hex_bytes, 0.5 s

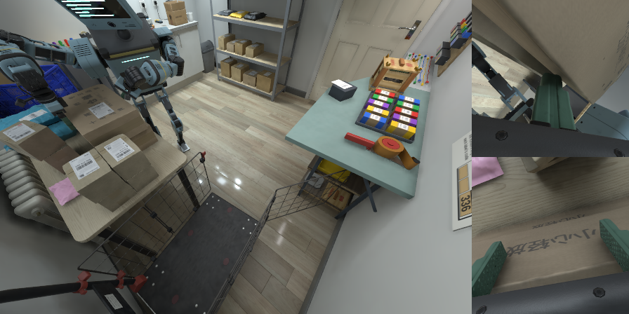R -843 511 658, -8 100 -2, -75 -5 66, 104. L -654 504 868, -74 64 19, -66 -75 -3, 0. Base. Camera 1490, -1 77 64, 100 2 0

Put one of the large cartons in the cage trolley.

7E97F172B8008008000DF7C98BD762800800800FFF800800800
